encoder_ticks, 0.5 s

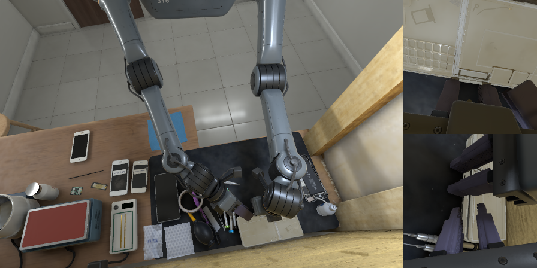R joints 45 -18 -12 30 -33 -31 99, 658 182 793, 37 69 -62, 59 34 73, 23. L joints 41 0 5 53 -22 -97 31, 637 240 777, -4 -1 -100, 21 -98 0, 30. Torso joints 381. Base. Camera 726 90 1485, -45 -8 -89, -3 100 -7
2563,1838,1908,2393,1672,1694,3178,23,2517,2049,2102,2650,1796,945,2396,30,381,0,0,2048

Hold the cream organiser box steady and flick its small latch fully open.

2565,1838,1908,2377,1676,1688,3179,20,2661,2055,2121,2392,1842,926,2350,20,380,0,0,2048
